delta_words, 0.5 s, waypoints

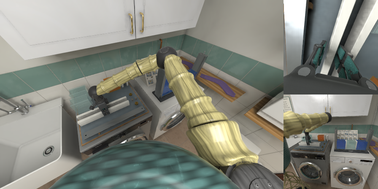R -301 681 422, 0 100 0, -49 0 87, 36. Base. Head -8 48. Camera 1592, 0 75 67, 100 0 0

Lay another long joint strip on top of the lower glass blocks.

R right 0 close 24 B500500500 E500500
